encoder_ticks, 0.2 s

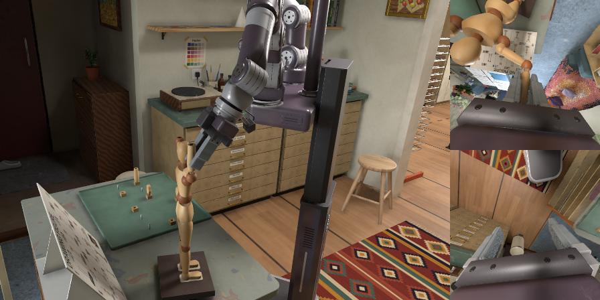R joints 20 3 36 121 0 20 -20, 305 -276 359, 0 0 -100, 0 100 0, 94. L joints 102 35 10 85 45 42 -85, 61 715 443, 41 35 -84, -73 68 -8, 20. Torso joints 978. Base. Camera -294 1412 799, 35 -86 -39, -92 -39 4
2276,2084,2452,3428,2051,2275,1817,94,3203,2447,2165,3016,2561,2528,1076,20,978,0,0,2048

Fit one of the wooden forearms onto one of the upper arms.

2276,2084,2452,3428,2051,2275,1817,94,3203,2446,2168,3018,2565,2524,1071,15,978,0,0,2048
